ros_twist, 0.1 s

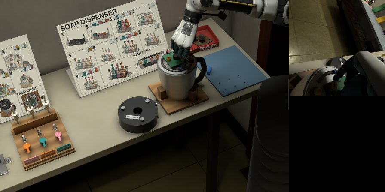R 412 -347 1005, 17 -4 -98, 19 98 -1, 9, tips 14 29 124, 16 64 125, 7 43 70, -9 40 63, -21 40 57. Base. Camera 202 1001 2150, 19 -69 -70, -98 -20 -7

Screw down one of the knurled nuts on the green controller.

twist: {linear: {x: 0.000, y: -0.002, z: -0.010}, angular: {x: -0.05, y: -0.05, z: 1.87}}
gripper: {position: 0.004}
thumb: {thumb_x: 0.000, thumb_y: 0.000, thumb_z: 0.000}
index: {index_x: 0.000, index_y: 0.000, index_z: 0.000}
middle: {middle_x: 0.000, middle_y: 0.000, middle_z: 0.000}
ring: {ring_x: 0.000, ring_y: 0.000, ring_z: 0.000}
little: {little_x: 0.000, little_y: 0.000, little_z: 0.000}
cmd_vel: {linear: {x: 0.000, y: 0.000}, angular: {z: 0.00}}
